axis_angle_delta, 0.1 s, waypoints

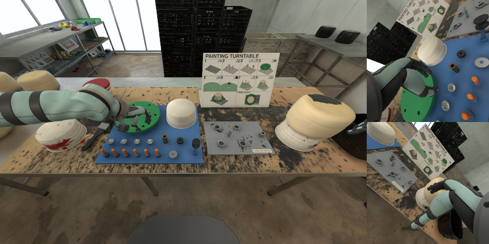R 292 -450 1112, 0 0 -100, 100 0 0, 81, tips 13 -10 103, 20 89 104, 5 90 105. L 460 159 998, 0 0 -100, -87 50 0, 35, tips 13 -17 104, 20 -64 105, 5 -66 105. Base. Head 0 40. Camera 144 -2 1364, 67 0 -74, 0 -100 0

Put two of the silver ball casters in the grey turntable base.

right position: 0.1 0.0 0.0; rotation: -0.65 -0.76 0.07 0.2; thumb: 0.0 0.0 0.0; index: 0.0 0.0 0.0; middle: 0.0 0.0 0.0
left position: -0.2 7.4 -4.4; rotation: 0.00 0.04 -1.00 11.8; gripper: 3.7; thumb: -0.1 0.3 0.0; index: 0.0 -0.1 0.0; middle: 0.0 0.1 0.0
base: 0.0 0.0 0.0
head: -0.8 -0.1
